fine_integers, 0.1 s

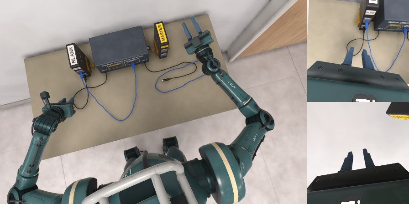R 623 -306 301, 98 18 10, -10 83 -55, 31. L 461 290 187, 54 -12 -83, -21 -98 0, 26. Base. Camera 216 -47 1054, 16 -4 -99, -26 -97 -1
62261,-30621,30069,-5534,13702,-3227,3081,46082,29005,18713,29311,-3183,8844,2571,0,0,0

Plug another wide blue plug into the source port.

62992,-32780,26423,-2957,15665,-3031,3081,46082,29015,18711,29310,-3183,8845,2571,2,-1,0
